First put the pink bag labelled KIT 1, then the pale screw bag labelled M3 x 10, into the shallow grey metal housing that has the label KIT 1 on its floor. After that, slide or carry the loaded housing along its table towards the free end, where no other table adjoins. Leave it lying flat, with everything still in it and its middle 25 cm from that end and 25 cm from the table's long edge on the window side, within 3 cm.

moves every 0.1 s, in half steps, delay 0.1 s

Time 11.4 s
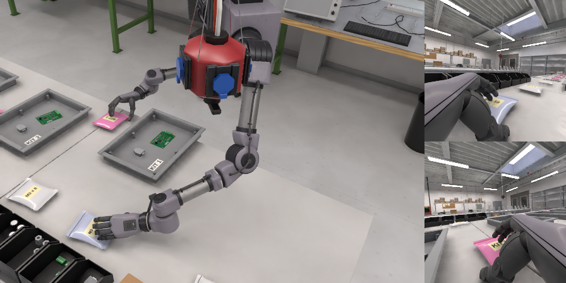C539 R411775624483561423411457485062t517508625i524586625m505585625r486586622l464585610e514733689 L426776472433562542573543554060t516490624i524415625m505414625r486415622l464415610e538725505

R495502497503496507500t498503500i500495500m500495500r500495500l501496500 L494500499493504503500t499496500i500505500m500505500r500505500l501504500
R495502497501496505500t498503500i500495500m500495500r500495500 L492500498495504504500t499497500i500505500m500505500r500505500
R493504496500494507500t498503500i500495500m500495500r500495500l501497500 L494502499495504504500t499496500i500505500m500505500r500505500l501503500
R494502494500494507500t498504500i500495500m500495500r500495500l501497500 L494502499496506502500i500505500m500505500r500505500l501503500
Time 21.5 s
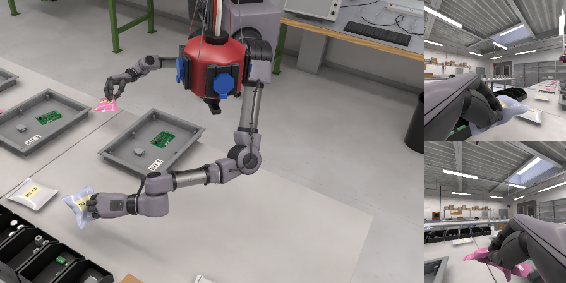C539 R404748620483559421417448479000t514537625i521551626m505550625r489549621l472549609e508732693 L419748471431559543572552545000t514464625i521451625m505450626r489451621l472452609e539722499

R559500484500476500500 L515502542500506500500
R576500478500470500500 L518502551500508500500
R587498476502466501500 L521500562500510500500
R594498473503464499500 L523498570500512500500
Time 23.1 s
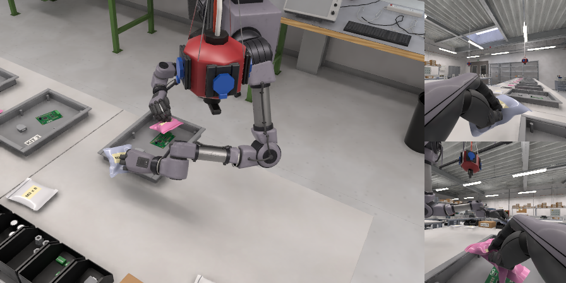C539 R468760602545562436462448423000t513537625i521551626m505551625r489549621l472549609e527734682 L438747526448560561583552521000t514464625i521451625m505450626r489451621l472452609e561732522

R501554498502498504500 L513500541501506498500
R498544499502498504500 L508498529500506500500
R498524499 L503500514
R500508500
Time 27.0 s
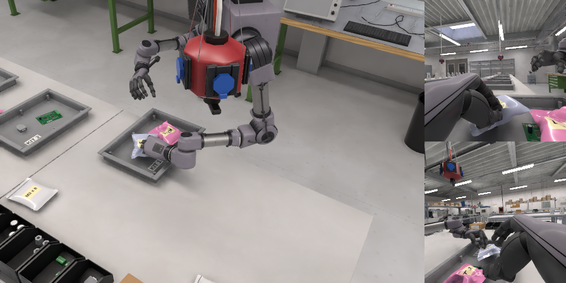C539 R442743624547559435452455425050t515514625i523579626m505579625r486580622l465580609e499717715 L451767567464563569586551497000t514464625i521451625m505450626r489451621l472452609e563737560

R451490519 L500518500497500501500
R475496511 L502510501
hold
hold
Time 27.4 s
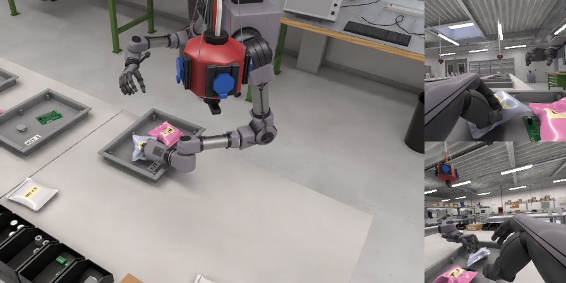C539 R432741628547559435452455425050t515514625i523579626m505579625r486580622l465580609e491715715 L451771567464564568586551496000t514464625i521451625m505450626r489451621l472452609e563737560

hold
L500500500
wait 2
R500500500498500499500
Lr500499500
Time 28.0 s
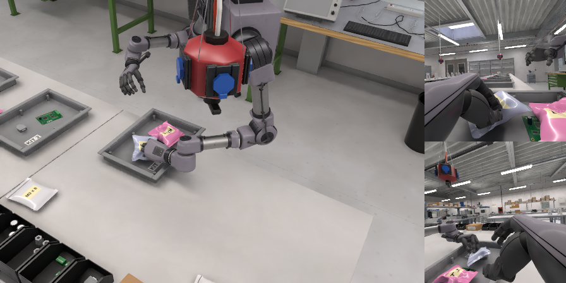C539 R433741627547559435452455425050t515514625i523579626m505579625r486580622l465580609e491715715 L452771567464564568586551496000t514464625i521451625m505450626r489451621l472452609e563737560

L500500500501498498500t502493497i500502499m500499499r499493502l499494502
L500500500502496497500t501512501i502482503m500486501r498479503l497484503
L500500500504494493500t501529501i504461502m500469501r497469502l494469502
L500498500505492491500t500533501i504463500m500467500r497470499l494471499
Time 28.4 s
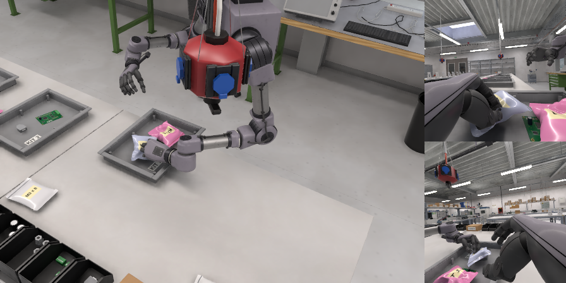C539 R433741627547558434452455425050t515514625i523579626m505579625r486580622l465580609e491716715 L452771567464564568586550498002t515464624i521447626m505446626r488442623l470445611e563737560

L500498500506492490500t500522499i502478497l496481498
L500498500505492489500m500487498r499489499l497487497
L500498500502492492500m500494499
L500498500503494495500r500498500
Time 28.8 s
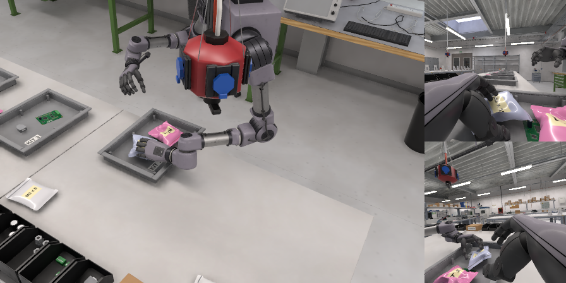C539 R433741627547558434452455425050t515514625i523579626m505579625r486580622l465580609e491716715 L452770567465564568590544505069t515496625i524411626m505413626r486412622l464414610e563736564

L511494497502496497500
L522484490
L534468486501498498500
L538454483
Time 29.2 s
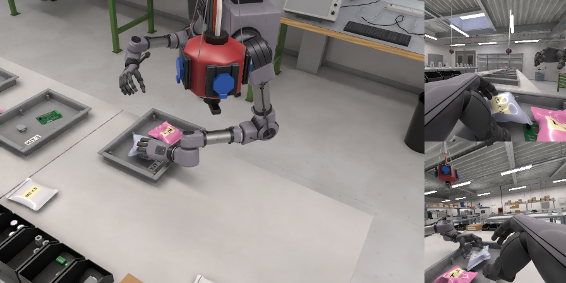C539 R433741627547559434452455425050t515514625i523579626m505579625r486580622l465580609e491716715 L454769566465564568591542508072t515497625i524410625m505410625r485410622l463410609e566735565

L540434484502502504500
L537416485505508510500
L547432480503518514500
L562470475500528516500
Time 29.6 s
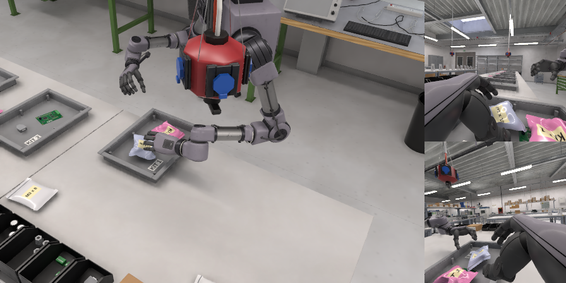C539 R433741628547559434452455425050t515514625i523579626m505579625r486580622l465580609e491716715 L462755563464562570590544507072t515497625i524410625m505410625r485410622l463410609e576733558

L573502472497532517500
R501500498 L571518471494532517500
L557518476496526514500
L539514482498520511500
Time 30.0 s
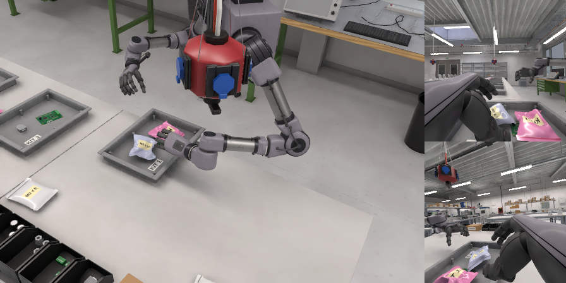C539 R433741627547558434452455425050t515514625i523579626m505579625r486580622l465580609e491716715 L474752558471560574585552491072t515497625i524410625m505410625r485410622l463410609e588723527

L523508488500512504500
L509504496
hold
hold
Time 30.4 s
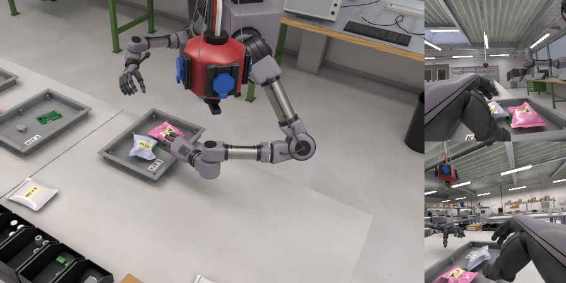C539 R433741627547558434452455425050t515514625i523579626m505579625r486580622l465580609e491716715 L482755555476560576579557480072t515497625i524410625m505410625r485410622l463410609e588718516

L500512500496502502500i500501500m500501500l500501500
L500524500495504504500t500496500i500505500m500504500r500503500l501504501
L499538502494506506500i499505500m500505500r500504500l501505501
L499546502494506506500t500496500i499505500m500505500r500504500l501506500
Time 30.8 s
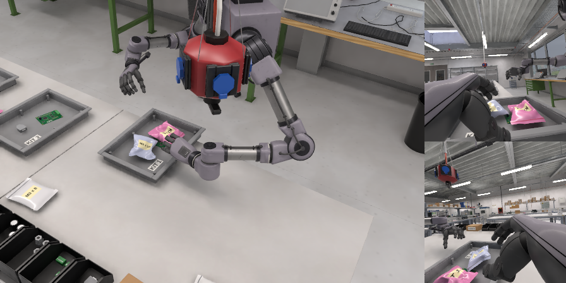C539 R433741627547559434452455425050t515514625i523579626m505579625r486580622l465580609e491716715 L482757555476561576578558478069t515496625i524412625m505411625r485411622l463412609e588719518

L500548500t500496500i500505500m500505500r500505500
L501546498497502501500t500496500i500505500m500505500r500505500l501504500
L501538498t500496500i500505500m500505500r500505500l501505500
L500526500t500496500i500505500m500505500r500505500l501505500
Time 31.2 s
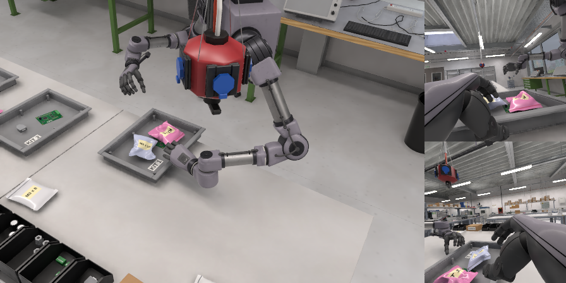C539 R433741627547559434452455425050t515514625i523579626m505579625r486580622l465580609e491716715 L482767555477562575576560474057t515491625i524419625m505418625r486417622l465418609e584724524

L499516502t500496500i500505500m500505500r500505500l501504500
L497508501t500496500i500505500m500505500r500505500l501505500
L496504500t500496500i500505500m500505500r500505500l501505500
L496504500t500495500i500505500m500505500r500506500l501505500
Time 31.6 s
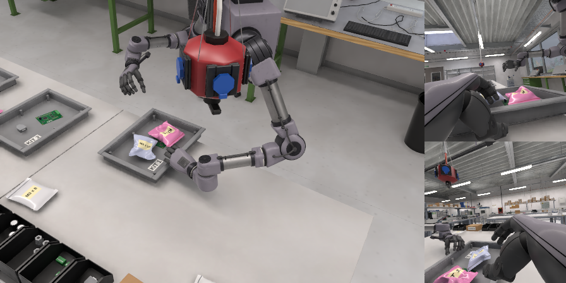C539 R433741627547559434452455425050t515514625i523579626m505579625r486580622l465580609e491716715 L482771556477563574576559473046t515486625i523425625m505424625r487423622l466424609e582726526

L496506502t500495500i500505500m500505500r500506500l501505500
L495508504t500495500i500505500m500505500r501506500l501505500
L496508502t500495500i500505500m500505500r501506500l501505500
L496506502t500495500i500505500m500505500r501506500l501505500
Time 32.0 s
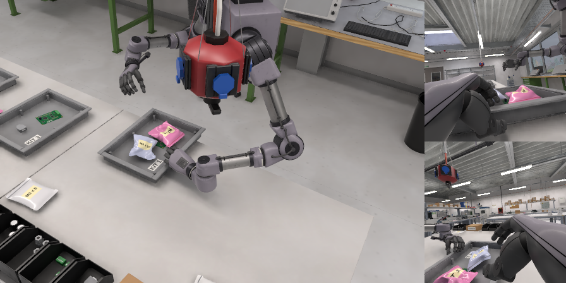C539 R433741627547559434452455425050t515514625i523579626m505579625r486580622l465580609e491716715 L481772556477563574576559473034t515480625i522431625m505431625r487430622l467431609e581727528

L496506502t500495500i500505500m500505500r501506500l500499500
Lt500495500i500505500m500505500r501506500l500499500
L499504502t500494500i500500499m500505500r501506500
L498504499t500494500i500499500m500506500r501506500
